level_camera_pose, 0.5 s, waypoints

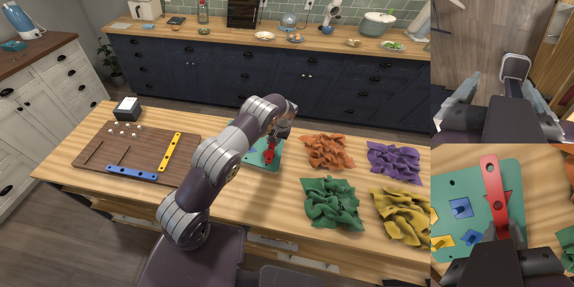R 283 664 541, 4 99 11, 93 0 -36, 29. L -416 565 -226, 0 100 0, 21 0 98, 94. Base. Head -78 51. Camera 752, 0 78 62, 100 0 0
R571666385504599511593500464029 L396641194500600500521500598094 B500500500 E500500

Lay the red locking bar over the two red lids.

R570669385504599511593500464020
